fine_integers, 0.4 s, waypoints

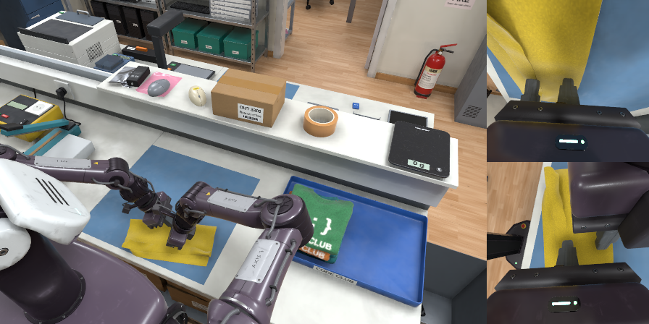R 408 127 24, -13 42 -90, 96 29 -1, 0. L 470 150 20, 14 -45 -88, 96 29 0, 0. Base. Camera -15 -320 975, 64 28 -72, 40 -92 -1
40839,12709,2415,-16385,-22065,-3727,0,46969,14998,2018,16223,21859,-4033,0,0,0,0

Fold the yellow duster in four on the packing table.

40864,12788,1904,-16400,-22148,-3749,0,46937,14975,1581,16170,21857,-4020,0,0,-45,-3
